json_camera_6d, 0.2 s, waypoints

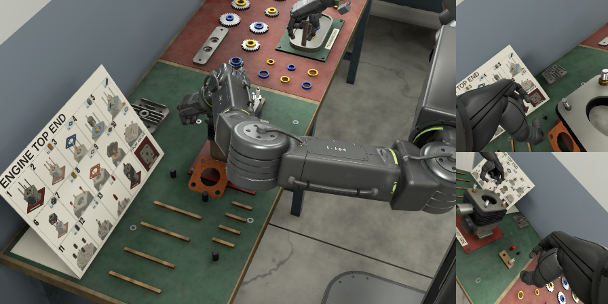R 189 -300 1492, -1 69 73, -99 -10 8, 16, tips 13 19 104, 13 60 105, 5 36 62, -8 34 55, -18 33 50. L -70 -74 1376, 7 58 81, 92 27 -28, 21, tips 14 -16 91, 14 -62 92, 5 -37 62, -8 -34 56, -18 -33 50. Base. Camera 1954, 1 -68 -73
{"right": {"position": [0.189, -0.300, 1.492], "rotation": [-0.123, 0.719, -0.684, -0.992, -0.097, 0.076], "gripper": 0.016, "thumb": [0.013, 0.019, 0.104], "index": [0.013, 0.060, 0.105], "middle": [0.005, 0.036, 0.062], "ring": [-0.008, 0.034, 0.055], "little": [-0.018, 0.033, 0.050]}, "left": {"position": [-0.070, -0.074, 1.376], "rotation": [0.383, -0.764, 0.519, 0.921, 0.275, -0.276], "gripper": 0.021, "thumb": [0.014, -0.016, 0.091], "index": [0.014, -0.062, 0.092], "middle": [0.005, -0.037, 0.062], "ring": [-0.008, -0.034, 0.056], "little": [-0.018, -0.033, 0.050]}, "base": [0.000, 0.000, 0.000]}

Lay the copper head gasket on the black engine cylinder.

{"right": {"position": [0.189, -0.300, 1.493], "rotation": [-0.123, 0.719, -0.684, -0.992, -0.097, 0.077], "gripper": 0.016, "thumb": [0.013, 0.019, 0.104], "index": [0.013, 0.060, 0.105], "middle": [0.005, 0.037, 0.062], "ring": [-0.008, 0.034, 0.055], "little": [-0.018, 0.033, 0.050]}, "left": {"position": [-0.078, -0.022, 1.414], "rotation": [0.370, -0.824, 0.428, 0.924, 0.276, -0.266], "gripper": 0.021, "thumb": [0.014, -0.016, 0.091], "index": [0.014, -0.062, 0.092], "middle": [0.005, -0.037, 0.062], "ring": [-0.008, -0.034, 0.055], "little": [-0.018, -0.033, 0.051]}, "base": [0.000, 0.000, 0.000]}
